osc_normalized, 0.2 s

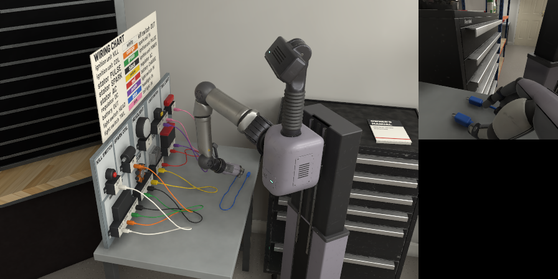R 37 -396 39, -51 -52 -68, -71 70 0, 17, tips 13 19 105, 13 60 106, 6 37 62, -9 34 56. Base. Camera 809 1054 1122, -35 -80 -49, -91 40 -1

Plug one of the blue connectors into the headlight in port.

[-0.055, -0.056, -0.073, 0.003, 0.003, 0.016, 0.57, 0.000, 0.000, 0.000, 0.000, 0.000, 0.000, 0.000, 0.000, 0.000, 0.000, 0.000, 0.000, 0.000, 0.000, 0.000]
